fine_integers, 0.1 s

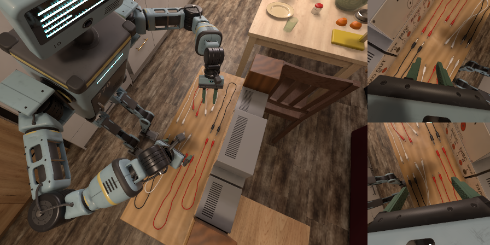R 520 -144 186, 8 49 -87, 99 -16 0, 110. L 545 148 161, 18 -47 -86, -93 -36 -1, 39. Base. Camera 641 -306 844, -21 39 -90, 90 43 -2
51982,-14430,18575,-20989,-17816,-5513,11000,54528,14850,16115,22892,-15796,6221,3862,0,0,0

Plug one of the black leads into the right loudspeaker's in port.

51983,-14435,18575,-20981,-17812,-5516,11000,56941,13081,12014,21813,-16954,5934,2402,-16,21,1
